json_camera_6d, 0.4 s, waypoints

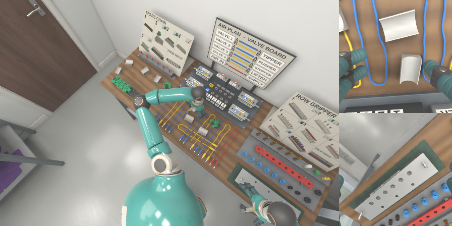R 347 388 706, 6 36 93, -18 -91 36, 126, tips 0 -75 146, 12 74 147, -12 74 147. L 159 -11 1027, 5 37 93, -67 -68 31, 69, tips 0 44 146, 12 -42 147, -12 -42 147. Base. Camera 1905, -6 -36 -93
{"right": {"position": [0.347, 0.388, 0.706], "rotation": [-0.982, 0.190, -0.013, -0.182, -0.914, 0.364], "gripper": 0.126, "thumb": [0.000, -0.075, 0.146], "index": [0.012, 0.074, 0.147], "middle": [-0.012, 0.074, 0.147]}, "left": {"position": [0.159, -0.011, 1.027], "rotation": [-0.743, 0.635, -0.211, -0.667, -0.679, 0.307], "gripper": 0.069, "thumb": [0.000, 0.044, 0.146], "index": [0.012, -0.042, 0.147], "middle": [-0.012, -0.042, 0.147]}, "base": [0.000, 0.000, 0.000]}

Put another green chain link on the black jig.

{"right": {"position": [0.347, 0.388, 0.706], "rotation": [-0.982, 0.190, -0.013, -0.182, -0.914, 0.363], "gripper": 0.126, "thumb": [0.000, -0.075, 0.146], "index": [0.012, 0.074, 0.147], "middle": [-0.012, 0.074, 0.147]}, "left": {"position": [0.283, 0.040, 1.018], "rotation": [-0.964, 0.262, -0.051, -0.262, -0.892, 0.369], "gripper": 0.070, "thumb": [0.000, 0.044, 0.146], "index": [0.012, -0.043, 0.147], "middle": [-0.012, -0.043, 0.147]}, "base": [0.000, 0.000, 0.000]}
